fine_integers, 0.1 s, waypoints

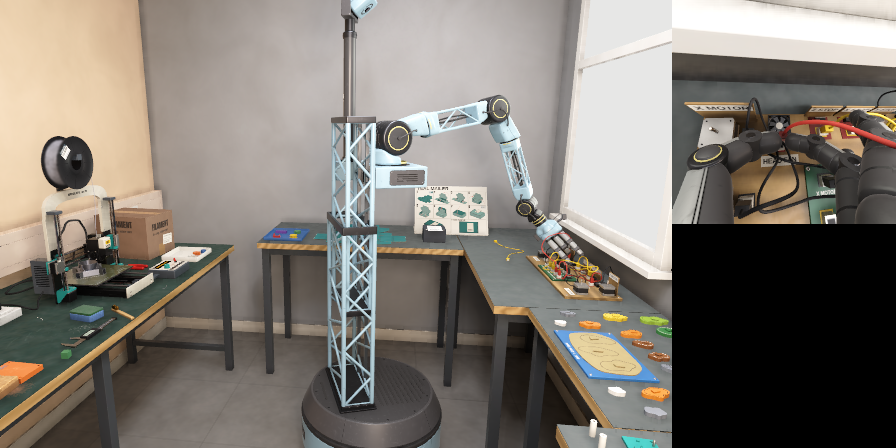R 898 -22 67, 59 -35 -73, -41 -91 10, 3, tips 0 -15 159, 30 93 176, 0 11 162, -30 93 177. Base. Camera -506 -1774 635, 19 96 -21, 98 -19 0
89791,-2185,6706,26669,-5187,10037,316,0,-1503,15938,3034,9347,17635,0,1143,16171,-3034,9332,17704,0,0,0

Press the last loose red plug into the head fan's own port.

89083,-1639,6506,26567,-5206,10144,30,0,-403,15245,3034,9360,17625,0,-557,15153,-3034,9268,17676,67,-1,0
